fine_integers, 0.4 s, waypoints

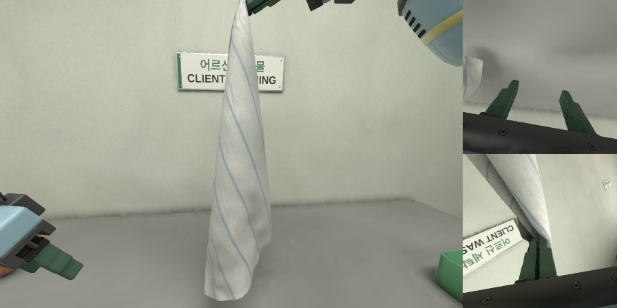R 586 -86 632, 67 72 -18, -69 70 20, 2. L 489 235 219, 43 -18 -89, 30 95 -5, 64. Base. Head -6 12. Camera 246 -9 433, 97 -10 -20, -10 -100 0
58633,-8624,63185,-5460,17236,7389,243,48898,23511,21896,3856,26416,-1636,6371,0,0,0,-987,2013

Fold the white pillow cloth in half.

57813,-7619,63137,-5892,17299,9099,244,50719,24106,23034,5364,24663,-2240,6371,-5,9,-1,-990,2030
